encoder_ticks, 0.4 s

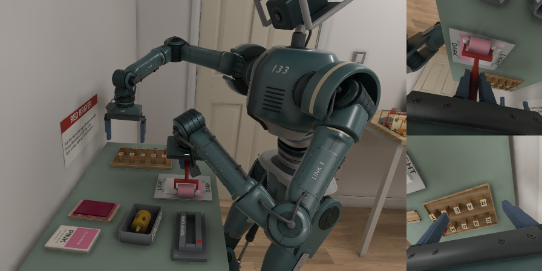R joints 103 54 -116 98 -85 74 -23, 472 -294 109, 0 0 -100, 91 -42 0, 110. L joints 38 20 -45 114 75 -96 -41, 338 -16 123, -22 -55 -80, 93 -37 0, 18. Torso joints 430. Base. Camera 615 698 520, -38 -85 -37, -92 38 7
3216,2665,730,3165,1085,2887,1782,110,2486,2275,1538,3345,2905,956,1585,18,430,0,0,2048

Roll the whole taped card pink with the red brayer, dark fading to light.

3215,2665,730,3164,1084,2887,1782,110,2464,2264,1539,3316,2909,990,1554,0,430,0,0,2048
